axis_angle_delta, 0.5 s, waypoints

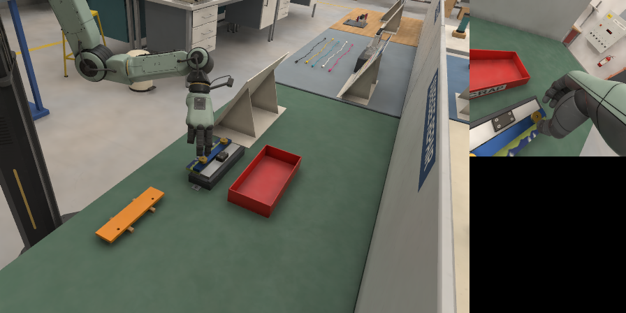R 442 -352 119, 0 0 -100, -34 -94 0, 40, tips 19 26 149, 31 86 150, 8 86 150, -13 48 80. Base. Camera 118 -1179 712, 38 72 -57, 91 -41 10

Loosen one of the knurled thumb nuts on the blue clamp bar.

position: 0.2 -0.1 -2.8; rotation: 0.00 -0.01 -1.00 30.4; gripper: 4.1; thumb: 0.0 0.0 -0.1; index: 0.0 0.0 0.0; middle: 0.0 0.0 0.0; ring: 0.0 0.0 -0.1
base: 0.0 0.0 0.0
